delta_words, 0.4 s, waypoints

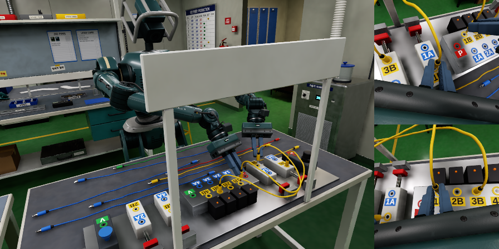R 153 436 676, 43 70 -57, -79 0 -61, 10. L 247 436 788, -10 70 -71, -99 -1 13, 10. Base. Camera 530, -2 36 93, 100 4 0

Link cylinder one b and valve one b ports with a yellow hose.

R down 18 tipaway 0 close 10 L down 16 tipaway 0 close 10 B499500500
